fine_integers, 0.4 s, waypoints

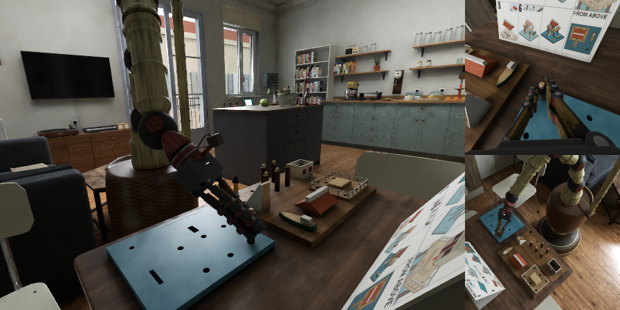R 682 1 811, 63 41 -66, 54 -84 0, 14. Camera 1006 -272 1062, -79 56 -25, 58 81 -3
68189,121,81086,-25553,-7530,-11652,1395

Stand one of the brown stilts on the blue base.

68154,155,81017,-25553,-7518,-11640,3412
